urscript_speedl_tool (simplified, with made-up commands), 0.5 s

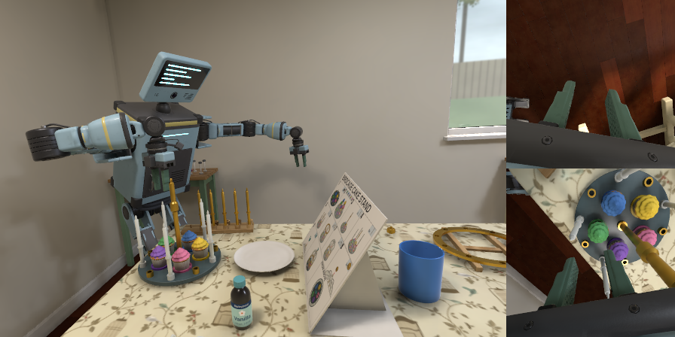R -330 217 897, -1 100 0, 85 1 -52, 34. L 283 318 1663, 12 99 2, 78 -8 -62, 40. Base. Camera 470, -1 19 98, 100 6 0

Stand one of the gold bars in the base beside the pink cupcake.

right: speedl(in_tool([0.229, -0.020, 0.026, 0.01, 0.01, 0.21]), a=5)
right: rq_move(176)
left: speedl(in_tool([0.000, 0.000, 0.000, 0.00, 0.00, 0.00]), a=5)
left: rq_move(163)
set_base([0.000, 0.000, 0.000])
